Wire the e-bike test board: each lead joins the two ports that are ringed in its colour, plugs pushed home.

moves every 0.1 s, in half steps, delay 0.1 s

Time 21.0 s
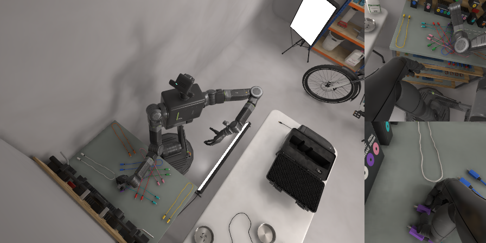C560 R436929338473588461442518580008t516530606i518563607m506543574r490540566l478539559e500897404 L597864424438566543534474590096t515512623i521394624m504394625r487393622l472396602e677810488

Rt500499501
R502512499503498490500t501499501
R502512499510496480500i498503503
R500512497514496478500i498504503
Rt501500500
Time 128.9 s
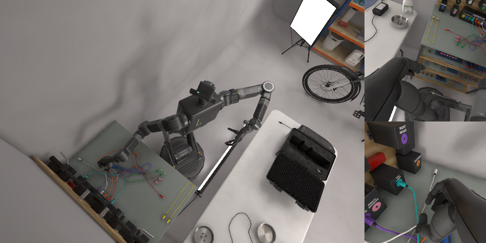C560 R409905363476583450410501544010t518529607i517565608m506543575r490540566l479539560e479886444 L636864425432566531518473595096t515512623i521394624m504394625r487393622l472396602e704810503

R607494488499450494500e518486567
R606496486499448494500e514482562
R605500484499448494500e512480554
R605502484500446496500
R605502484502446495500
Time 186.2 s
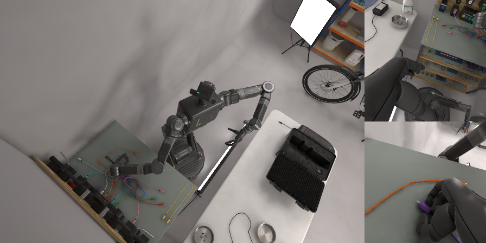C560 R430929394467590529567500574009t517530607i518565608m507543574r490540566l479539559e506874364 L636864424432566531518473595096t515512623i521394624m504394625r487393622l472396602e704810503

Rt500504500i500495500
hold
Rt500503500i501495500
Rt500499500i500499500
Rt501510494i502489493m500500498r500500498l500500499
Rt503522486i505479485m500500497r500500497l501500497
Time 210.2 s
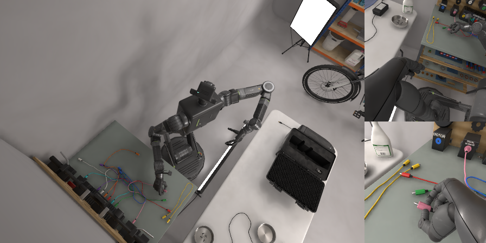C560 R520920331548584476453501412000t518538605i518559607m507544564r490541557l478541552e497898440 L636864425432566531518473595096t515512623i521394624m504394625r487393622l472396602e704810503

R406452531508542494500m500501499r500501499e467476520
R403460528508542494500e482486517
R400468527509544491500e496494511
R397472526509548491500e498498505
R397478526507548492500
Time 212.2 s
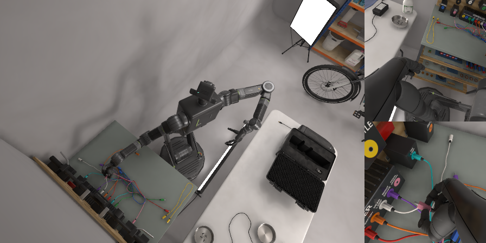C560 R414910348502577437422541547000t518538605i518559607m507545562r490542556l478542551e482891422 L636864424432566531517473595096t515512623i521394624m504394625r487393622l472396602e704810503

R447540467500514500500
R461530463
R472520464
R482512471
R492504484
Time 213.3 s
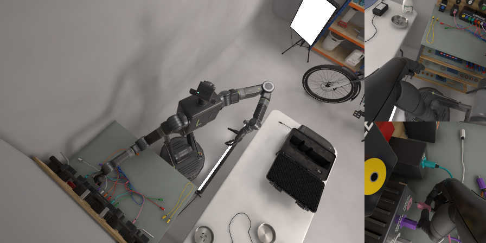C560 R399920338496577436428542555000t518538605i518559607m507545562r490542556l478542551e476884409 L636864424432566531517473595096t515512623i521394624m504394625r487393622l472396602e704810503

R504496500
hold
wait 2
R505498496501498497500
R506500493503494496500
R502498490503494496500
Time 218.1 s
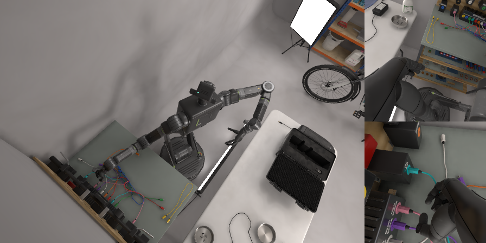C560 R401914346490577437435543563009t517529606i517565608m507543574r490540566l479539559e478887413 L636864425432566531518473595096t515512623i521394624m504394625r487393622l472396602e704810503

R502498499
R504494503
R515482513500502500500
R529466524501506502500
R544460532504520505500
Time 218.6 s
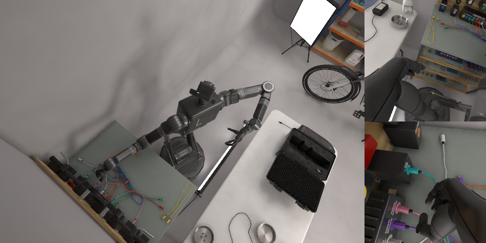C560 R402913347490577437435543563009t517529606i517565608m507543574r490540566l479539559e478887414 L636864424432566531518473595096t515512623i521394624m504394625r487393622l472396602e704810503

R551460534508536507500
R554470530512548507500
R550478523512554507500e519508475
R546486518514556507500e513502467
R543492515514556507500e510498460
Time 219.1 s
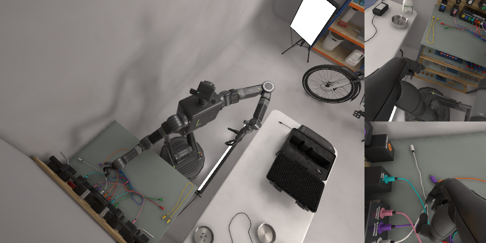C560 R412905355467580449456535583009t517529606i517565608m507543574r490540566l479539559e484892414 L636864425432566531518473595096t515512623i521394624m504394625r487393622l472396602e704810503

R536498512515554504500e525504440
R534500511514552502500e560510406
R537502509515554500500e586502376
R541506507517560499500e587484369
R541512507519564498500e569464377
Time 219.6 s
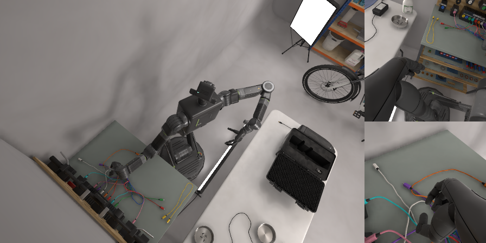C560 R421905360448583480499523597009t517529606i517565608m507543574r490540566l479539559e495893395 L636864425432566531517473595096t515512623i521394624m504394625r487393622l472396602e704810503

R537516509518566496500e548448389
R535520508517564494500e527436406
R530526508516558492500e504432423
R525532506514554493500e484432441
R520536504512548492500e470438459
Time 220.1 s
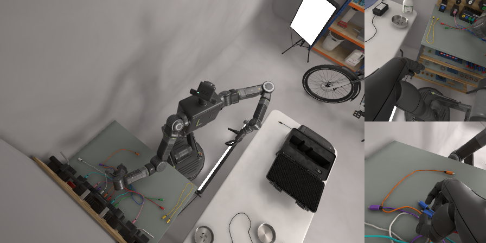C560 R430910364452585522552508585009t517529606i517565608m507543574r490540566l479539559e506880369 L636864424432566531518473595096t515512623i521394624m504394625r487393622l472396602e704810503

R514532502508532494500e471454476
R510528502503516496500e482472486
R505516502e495488494
R504506500500502500500
R503498501
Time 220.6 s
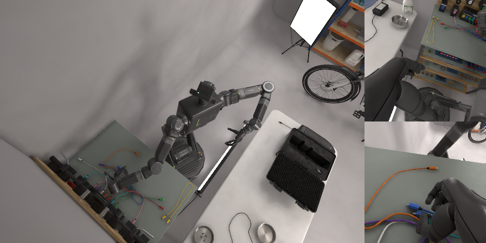C560 R433918365463585538572500570009t517529606i517565608m507543574r490540566l479539559e501869363 L636864424432566531517473595096t515512623i521394624m504394625r487393622l472396602e704810503

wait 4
R501498502
hold
R501498502
hold
hold
R498504514497502504500t500501500i500498500e505502497
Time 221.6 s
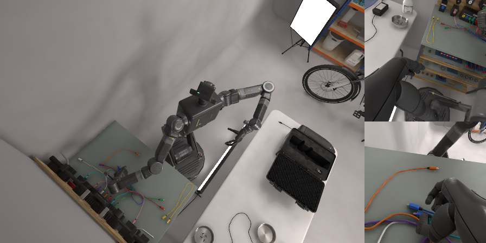C560 R433918365463585538572500570009t517529606i517565608m507543574r490540566l479539559e501870363 L636864424432566531518473595096t515512623i521394624m504394625r487393622l472396602e704810503

R493512528494504507500t501506498i501494498m500500498r500500498l500500499e511502495
R491522537490508511500t500502499i500498499m499500500r499500500l501500500e517502494
R492528539487512515500t501507498i501494498m500500498r500500498l500500498e517504494
R495530531489512514500t500498501i500502501m500500501r500500501l500500501e513508500
R499532521492508511500l500500501e509512505
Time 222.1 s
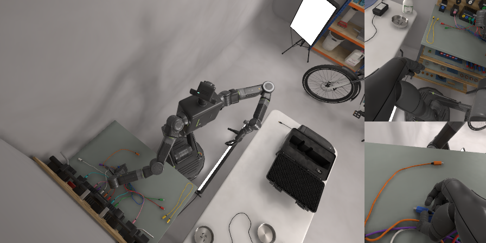C560 R431923373458584534576511564002t518535605i518560606m506543573r490540565l479539558e504870362 L636864424432566531518473595096t515512623i521394624m504394625r487393622l472396602e704810503

R500526509
R500518504
R500508500498500501500
hold
Rm500500501
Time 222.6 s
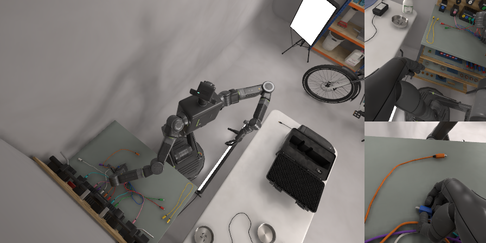C560 R430929375456584533577516562007t518531606i518563608m506543574r490540566l479539560e504872363 L636864424432566531518473595096t515512623i521394624m504394625r487393622l472396602e704810503

hold
hold
Rt500501500i500499500
Rt500504500i500495500
hold
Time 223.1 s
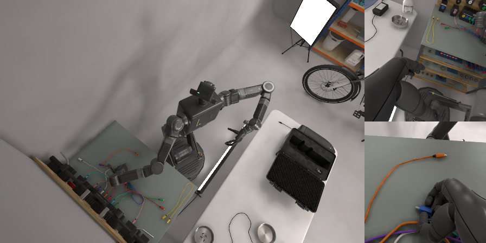C560 R430929374456584532577516562006t518531606i518562608m506543574r490540566l479539560e504872363 L636864424432566531518473595096t515512623i521394624m504394625r487393622l472396602e704810503

Rt499499500i500495500
Ri501495500
Rt500503498i501496498m500500499l500500499
Rt501506498i501496497m500500498r500500498
Rt501507498i501496497m500500497l500500498
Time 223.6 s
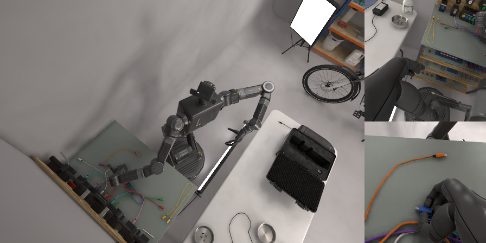C560 R430929374456584532577516562003t518532606i519557608m507543574r490540566l478539559e504872363 L636864424432566531518473595096t515512623i521394624m504394625r487393622l472396602e704810503

Rt500507498i501494497r500500498
Rt500507497m500500497r500501498l501501498
Rt500508497i501492496r500501498l501501498
Rt500508496
Rt501509496i502491495m500500498r500500498
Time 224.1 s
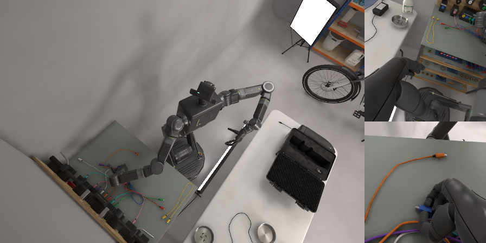C560 R430929374456584532577516562002t518534606i518558608m507543570r490541562l479540556e504872363 L636864424432566531518473595096t515512623i521394624m504394625r487393622l472396602e704810503

R503498501t501510496i502490495l500500499
R502484499t501510495i502489494m500501498r500501498l500500498
R504466498t501511495m500501498r500501498
R506448493502494499500t500512494i502488493r500501498l500501498
R510438489505484496500
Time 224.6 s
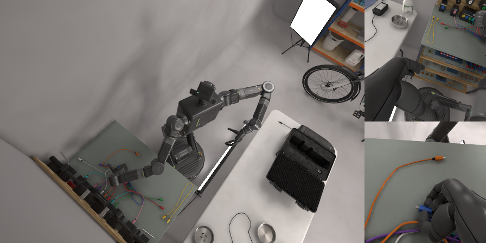C560 R431925374456584532577516562002t518534606i518558609m507544567r490542560l479540554e505871362 L636864424432566531518473595096t515512623i521394624m504394625r487393622l472396602e704810503

R514438482508472494500t501513493i503487492m500500498r500501498
R518446476511460490500i503486491l500500499
R521454468513450490500t501514493
R523460465515446491500t501515492i503485490e561512494
R524468458518442492500
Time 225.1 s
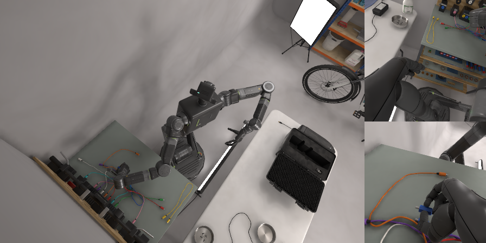C560 R434911368453585524553505584002t518534606i519558609m507544565r490543558l478541553e515872359 L636864424432566531518473595096t515512623i521394624m504394625r487393622l472396602e704810503

R526474452519440493500t502515492i503484490m500500499
R528480447520438495500t502515491i502484489r499500499l500501499
R529484444521438497500m500501498
R530490437522438499500r500501498
R530496433521438501500
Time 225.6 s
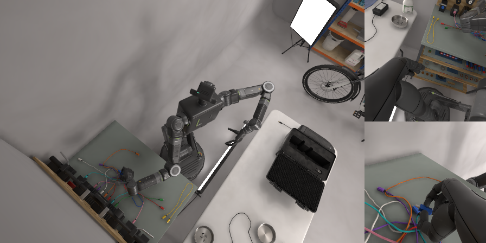C560 R441906354448584512502487599001t518535606i519558609m507545563r490543557l478542552e532877361 L636864424432566531518473595096t515512623i521394624m504394625r487393622l472396602e704810503

R530502427520436504500
R528506423520436506500e548524533
R525510416519440509500t502516490i503483488e536520530
R522516410516442510500l500500499
R517524408514446511500t503520488i504480485
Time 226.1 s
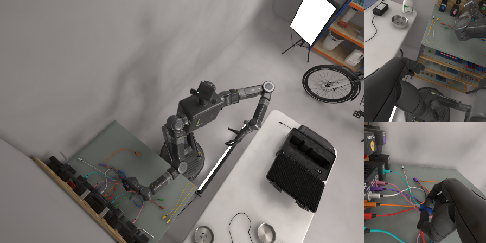C560 R448907333441581496452469582002t518535606i519558609m507545563r490543556l478542551e544883369 L636864424432566531518473595096t515512623i521394624m504394625r487393622l472396602e704810503

R510528407511450510500
R502532409509458509500t503521487i505479485l501500500
R492532417505470506500t503522486i505479484m500499501r500499501l501500501
R488530431502484504500i505478484
R483524444501492502500t503522485i505478483m500499502r500499502l501499501
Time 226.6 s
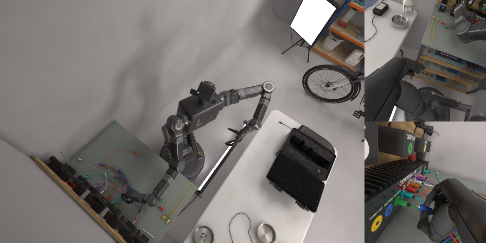C560 R449915310439577482430458557001t518535606i518558609m507545563r490543556l478542551e540886371 L636864424432566531518473595096t515512623i521394624m504394625r487393622l472396602e704810503

R482520457t503523485m500500501
R482516471t503520487i505480485m500501499r499501499
R489508485t502516491i503483489m500501498l500501499
Rt502515491i503484489
hold
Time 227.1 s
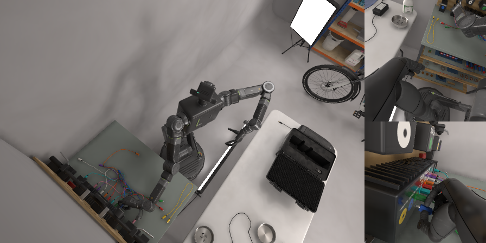C560 R445919302439577481429457555001t518535606i519558609m507545563r490543556l478542551e530882366 L636864424432566531517473595096t515512623i521394624m504394625r487393622l472396602e704810503

hold
hold
R500498500
hold
R498498496500502500500
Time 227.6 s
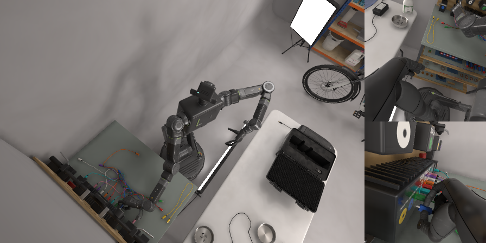C560 R445919302439577481428457555001t518535606i519558609m507545563r490543556l478542551e530882366 L636864424432566531518473595096t515512623i521394624m504394625r487393622l472396602e704810503

R497500493503508496500
R493498490503510496500
R492496493
R493498494502502499500
R496498495
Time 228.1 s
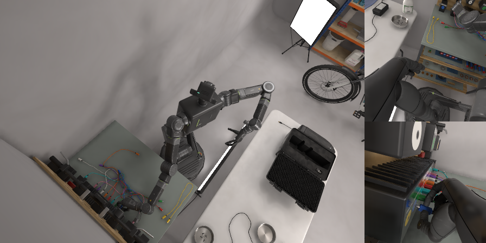C560 R444920300440578485431457558001t518535606i519558609m507545563r490543556l478542551e525877362 L636864424432566531518473595096t515512623i521394624m504394625r487393622l472396602e704810503

R496496495
R497496495t503518489i503481486
R497496495t504521486i504478483
Rt504524484i505476480
R501496497t505526481i506474477
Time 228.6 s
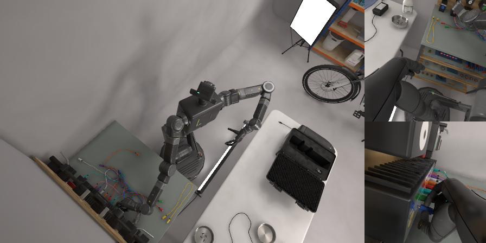C560 R443920299440579486431457558001t517535606i518558609m507545563r490543556l478542551e523875361 L636864424432566531518473595096t515512623i521394624m504394625r487393622l472396602e704810503

Rt506529478i508472474
Rt506530477i508471473
hold
R499496498498500501500
R500494496494498505500
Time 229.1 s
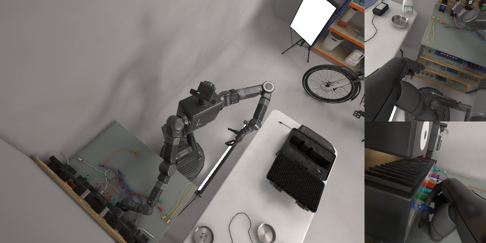C560 R443920299440578485431457558000t517537606i518559609m507545563r490543556l478542551e523875360 L636864424432566531518473595096t515512623i521394624m504394625r487393622l472396602e704810503

R499494494491496509500
R497492488491498509500
R494490483492502506500t507527477i509469471
R492490479
R492490479497502504500
